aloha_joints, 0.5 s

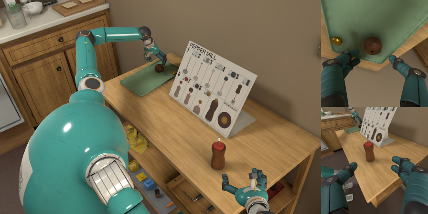R joints 41 54 35 101 115 -97 45, 470 -319 158, 25 89 -37, 96 -27 0, 80, tips 0 -49 146, 12 48 147, -12 48 147. L joints 103 114 -84 93 89 -63 -39, 500 624 70, 30 26 -92, -69 73 -2, 67, tips 0 42 145, 12 -42 147, -12 -41 146. Torso joints 348. Base. Camera 92 -820 960, 21 74 -64, 94 -33 -8
[1.790, 1.985, -1.466, 1.620, 1.550, -1.098, -0.677, 0.53, 0.000, 0.042, 0.145, 0.012, -0.042, 0.147, -0.012, -0.041, 0.146, 0.708, 0.951, 0.611, 1.770, 2.010, -1.686, 0.782, 0.63, 0.000, -0.049, 0.146, 0.012, 0.048, 0.147, -0.012, 0.048, 0.147, 0.348, 0.000, 0.000, 0.000]

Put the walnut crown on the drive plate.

[1.752, 1.963, -1.490, 1.622, 1.534, -1.035, -0.647, 0.53, 0.000, 0.042, 0.145, 0.012, -0.042, 0.147, -0.012, -0.041, 0.146, 0.707, 0.951, 0.611, 1.770, 2.010, -1.686, 0.782, 0.63, 0.000, -0.049, 0.145, 0.012, 0.048, 0.147, -0.012, 0.048, 0.147, 0.348, 0.000, 0.000, 0.000]
